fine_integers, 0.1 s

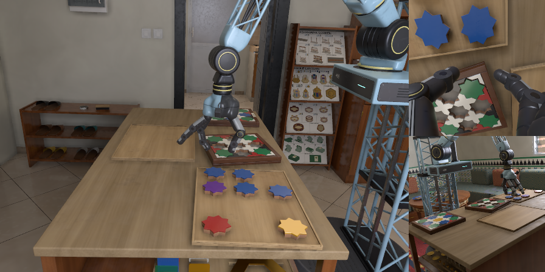R 632 212 82, -1 0 -100, 98 -19 -1, 58, tips 0 -42 176, 30 125 156, 0 40 179, -30 123 158. Base. Camera 680 1173 466, 0 -94 -34, -100 -2 4
63180,21184,8243,-24234,-19898,55,5802,0,-4169,17593,3034,12460,15646,0,3962,17855,-3034,12320,15842,0,0,0

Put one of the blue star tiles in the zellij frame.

64191,25327,7536,-24321,-19793,59,5815,0,-4178,17584,3034,12467,15638,0,3930,17853,-3034,12471,15733,-2,2,0
